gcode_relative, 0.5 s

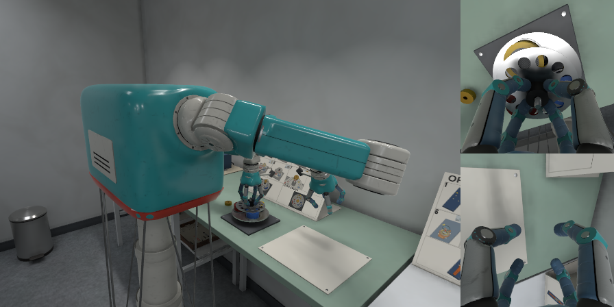R 479 -297 137, 43 -1 -90, 59 -75 29, 59, tips 0 -36 123, 37 0 123, 0 36 123, -36 0 123. L 389 -27 76, 0 -1 -100, 32 -95 1, 27, tips 0 20 123, 20 0 123, 0 -20 123, -20 0 123. Base. Camera -322 -720 532, 64 73 -26, 75 -66 0

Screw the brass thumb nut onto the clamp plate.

T1 G91 G1 X0.0 Y0.0 Z0.0 A0.0 B0.0 C0.0 S59.4
T2 G91 G1 X0.0 Y0.0 Z0.0 A0.0 B0.0 C0.0 S36.4
T2 M100 (thumb) 0.0 1.7 0.0
T2 M100 (index) 1.7 0.0 0.0
T2 M100 (middle) 0.0 -1.7 0.0
T2 M100 (ring) -2.2 0.0 0.0
